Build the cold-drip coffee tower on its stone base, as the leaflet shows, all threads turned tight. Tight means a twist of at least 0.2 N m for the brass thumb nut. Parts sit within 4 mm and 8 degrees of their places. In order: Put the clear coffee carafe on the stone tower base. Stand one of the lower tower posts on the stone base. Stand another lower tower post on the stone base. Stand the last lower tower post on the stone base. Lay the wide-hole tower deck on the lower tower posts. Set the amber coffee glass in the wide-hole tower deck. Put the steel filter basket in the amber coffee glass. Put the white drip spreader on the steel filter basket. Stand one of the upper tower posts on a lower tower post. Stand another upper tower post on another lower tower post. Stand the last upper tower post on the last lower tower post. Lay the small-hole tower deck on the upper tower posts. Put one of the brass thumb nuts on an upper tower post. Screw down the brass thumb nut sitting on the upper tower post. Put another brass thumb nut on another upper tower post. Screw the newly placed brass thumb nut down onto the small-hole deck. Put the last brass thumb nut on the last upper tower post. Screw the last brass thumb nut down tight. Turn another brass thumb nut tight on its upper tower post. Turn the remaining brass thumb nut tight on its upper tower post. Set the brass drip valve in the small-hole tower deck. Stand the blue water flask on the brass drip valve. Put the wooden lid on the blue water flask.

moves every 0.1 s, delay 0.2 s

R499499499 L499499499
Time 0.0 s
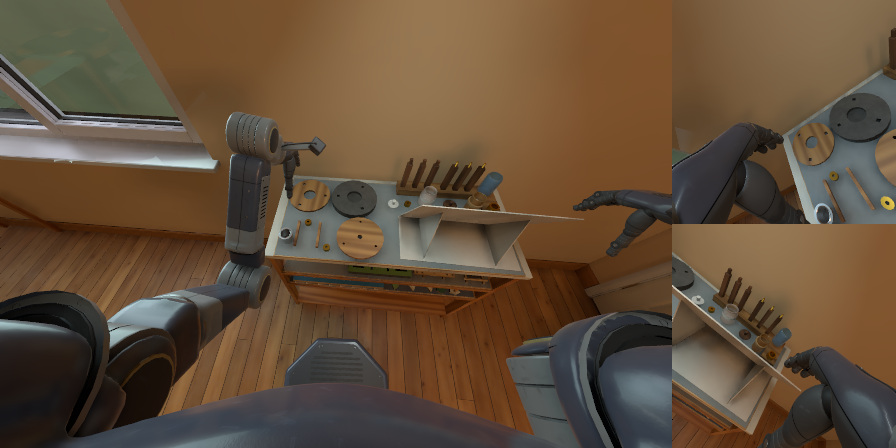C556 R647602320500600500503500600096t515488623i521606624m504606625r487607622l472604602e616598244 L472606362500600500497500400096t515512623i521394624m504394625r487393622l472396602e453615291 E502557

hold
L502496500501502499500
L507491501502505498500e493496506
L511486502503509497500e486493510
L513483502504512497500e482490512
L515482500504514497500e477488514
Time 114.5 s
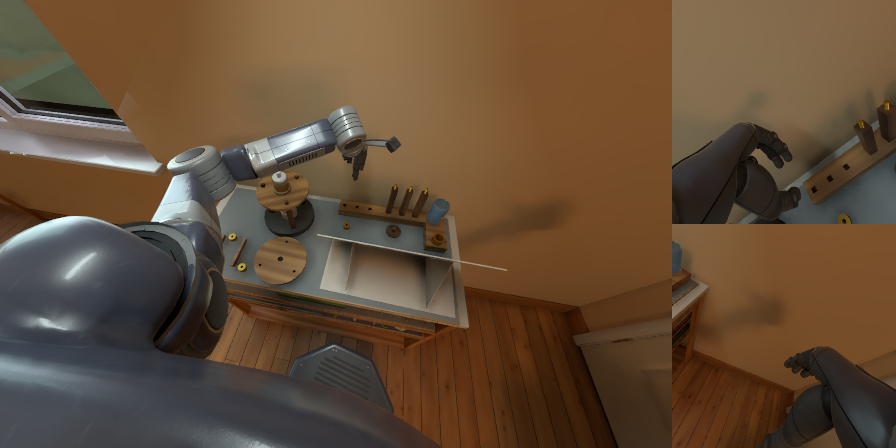C555 R669602261500600500539500592096t515488623i521606624m504606625r487607622l472604602e612598202 L526616385500600499477499403032t515477624i524429625m506430625r490460566l478461559e445572336 E523555

L547502500500497499500e549495502
L540503500
L526508499501499500500
L511510499
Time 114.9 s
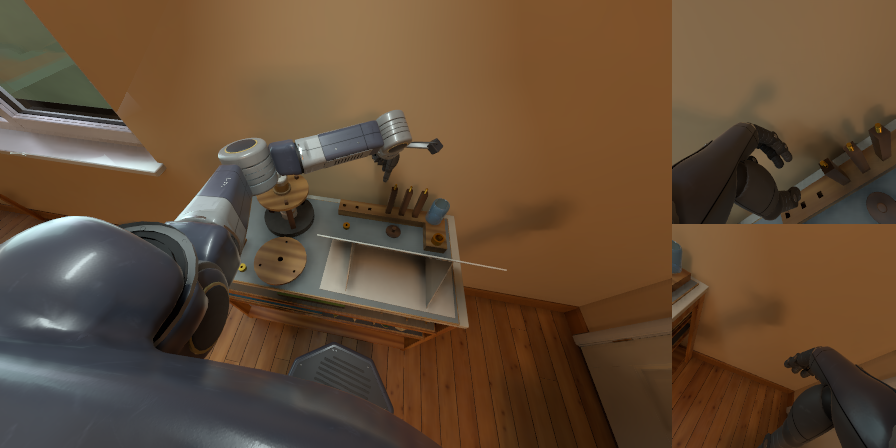C555 R669602261500600500539500592096t515488623i521606624m504606625r487607622l472604602e612598202 L546617385500600499481499402032t515477624i524429625m506430625r490460566l478461559e466570338 E523555

L502506500
L499502500
hold
hold
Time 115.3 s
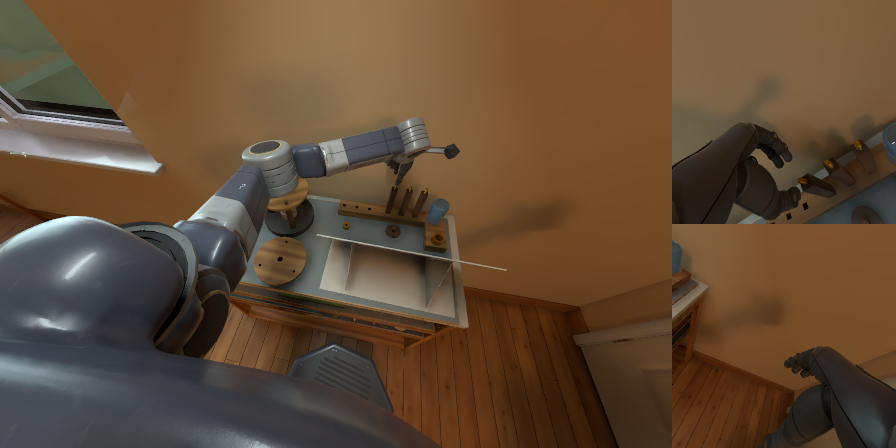C555 R669602261500600500539500592096t515488623i521606624m504606625r487607622l472604602e612598202 L551621386500600500481500402032t515477624i524429625m506430625r490460566l479461559e469572337 E523555

L498508498
L498517498500499500500
L498519499
L498518499
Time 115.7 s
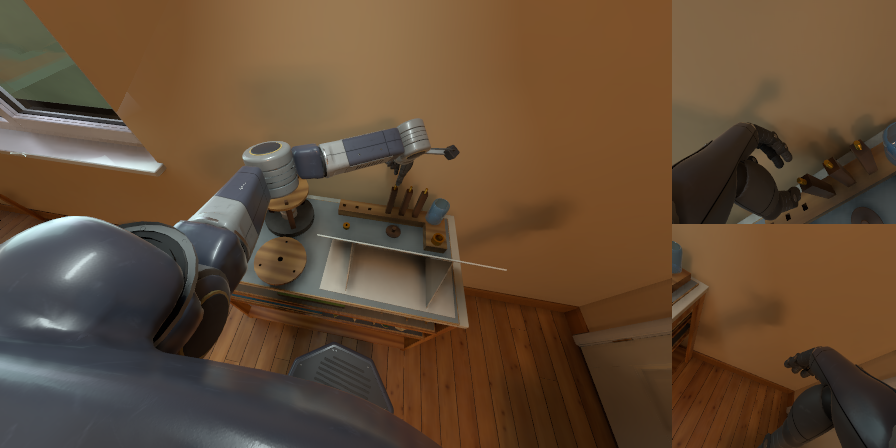C555 R669602261500600500539500592096t515488623i521606624m504606625r487607622l472604602e612598202 L551624385500600500481500402032t515477624i524429625m506430625r490460566l479461559e469574336 E523555

L498517499
L499517499e502505498
L499515499
L499512499
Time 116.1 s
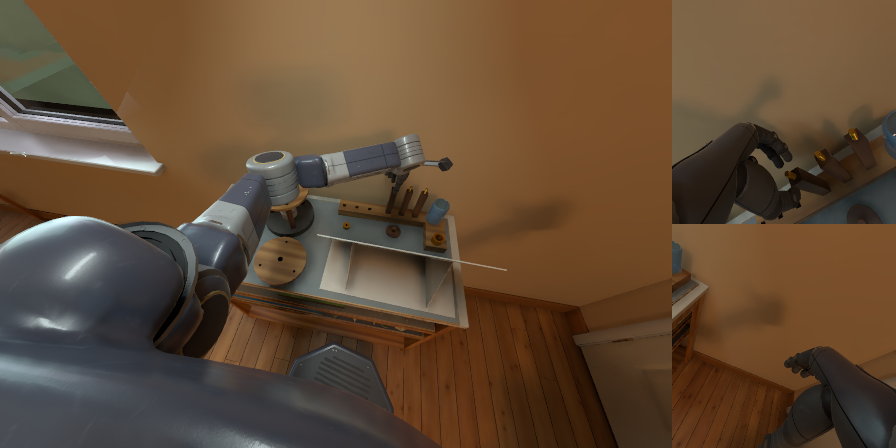C555 R669602261500600500539500592096t515488623i521606624m504606625r487607622l472604602e612598202 L551632385500600500482500402032t515477624i524429625m506430625r490460566l479461559e470577335 E523555

L498507499
L498502499
hold
hold
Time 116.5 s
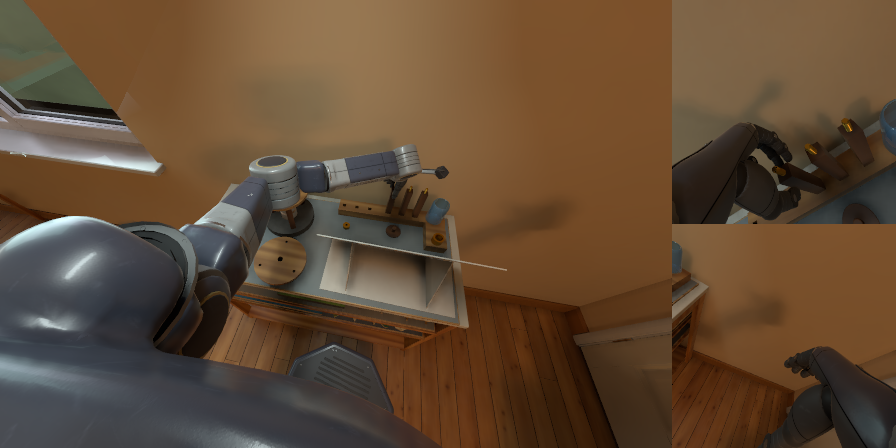C555 R669602261500600500539500592096t515488623i521606624m504606625r487607622l472604602e612598202 L551636385500600500482500402032t515477624i524429625m506430625r490460566l479461559e470579335 E523555

hold
hold
L498499500
hold
L498499500
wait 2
Lt500495500i500504500m500505500
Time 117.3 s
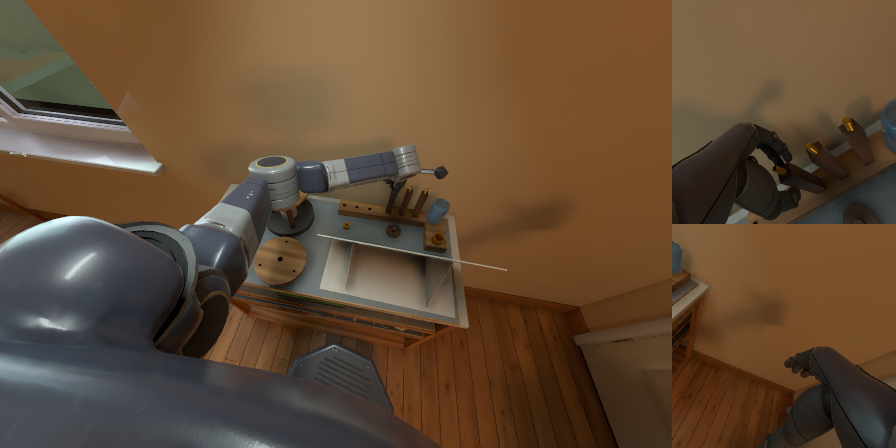C555 R669602261500600500539500592096t515488623i521606624m504606625r487607622l472604602e612598202 L551636385500600500482500402032t515477624i524429625m506430625r490460566l479461559e470579335 E523555

hold
Li500504500m500505500
Lt500496500i500504500m500506500
Lt500496500i500504500m500505500
Lt500496500i500504500m500506500
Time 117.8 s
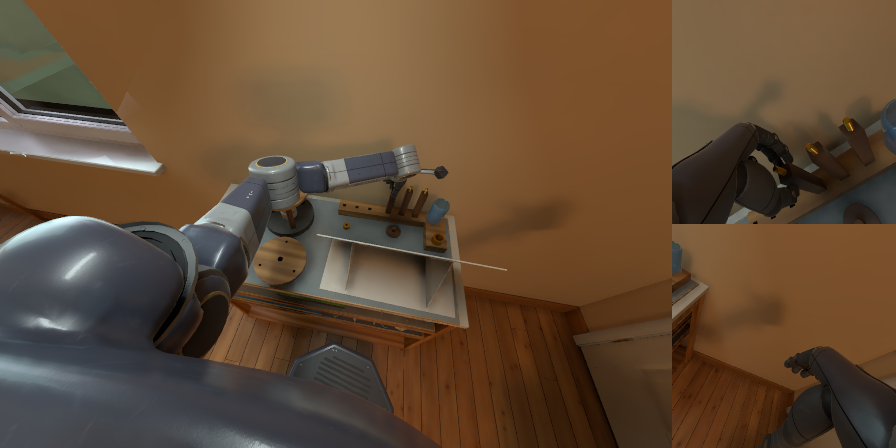C555 R669602261500600500539500592096t515488623i521606624m504606625r487607622l472604602e612598202 L551636385500600500482500402022t515471624i524434625m506436626r490460566l479461559e470579335 E523555

Lt500501500i500505500m500501500
Li500505500m500500499
Lt500496499i500501500m500503499
Lt501488497i499501499m500506498r500500499l500500499
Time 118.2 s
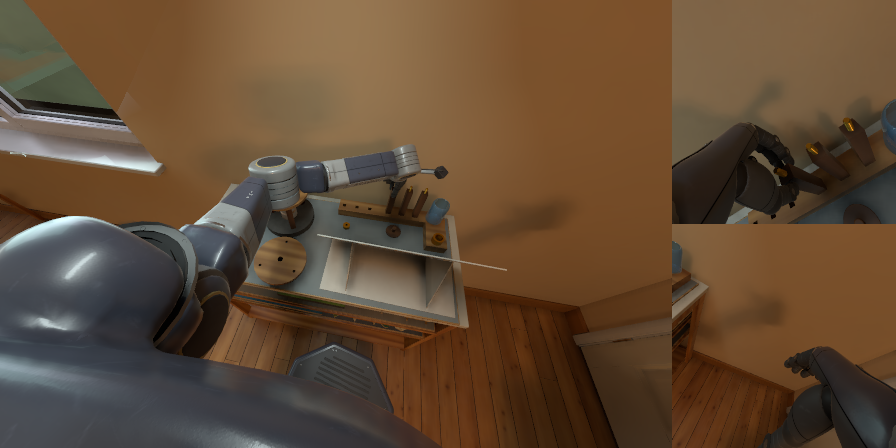C555 R669602261500600500539500592096t515488623i521606624m504606625r487607622l472604602e612598202 L551636385500600500482500402019t515472625i524439626m506438626r490460566l479461559e470578335 E523555

Lt501482495i499504498m499508497r500500497l501500497
Lt501482494i499506497m499509496
L499494499t501484495i499507498r500500497
L499486499r500500497l501499498
